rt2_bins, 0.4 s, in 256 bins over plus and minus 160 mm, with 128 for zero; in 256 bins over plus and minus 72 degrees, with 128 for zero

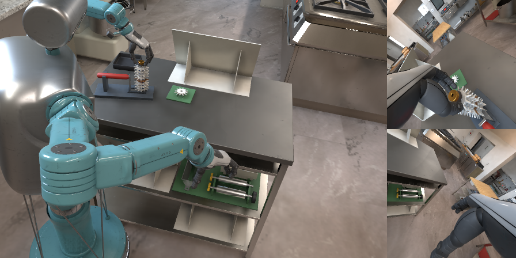R 386 -442 197, 0 0 -100, 100 0 0, 96, tips 15 -12 123, 21 106 124, 4 106 125. L 440 281 178, 0 1 -100, -84 54 1, 33, tips 15 -23 124, 24 -71 126, 6 -71 125. Base. Camera 2 -919 904, 40 64 -66, 88 -46 9

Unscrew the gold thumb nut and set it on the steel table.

0 128 128 128 128 128 128 0 128 128 128 128 128 128 128 128 128 128 129 128 128 128 56 167 128 128 128 128 128 128 128 128 128 128 128 128
